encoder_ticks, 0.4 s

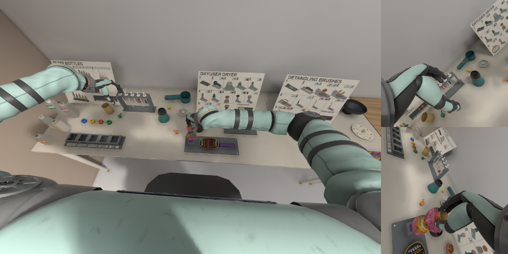R joints 57 31 -78 106 50 -72 79, 399 22 226, -1 0 -100, 81 59 0, 18, tips 13 23 104, 20 52 104, 5 55 105. L joints 29 83 -37 103 93 -50 38, 471 379 338, -1 -19 -98, -99 11 -1, 61, tips 13 -3 105, 18 -76 105, 3 -76 105. Torso joints 435. Base. Camera 62 6 773, 52 3 -85, 7 -100 0
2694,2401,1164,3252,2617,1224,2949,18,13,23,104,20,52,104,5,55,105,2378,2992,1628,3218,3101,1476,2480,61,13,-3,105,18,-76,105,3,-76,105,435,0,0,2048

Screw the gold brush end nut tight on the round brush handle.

2571,2191,1291,3173,2668,601,3596,3,14,42,97,19,45,102,5,43,101,2378,2992,1628,3218,3100,1476,2480,61,13,-3,105,18,-76,105,3,-75,105,435,0,0,2048
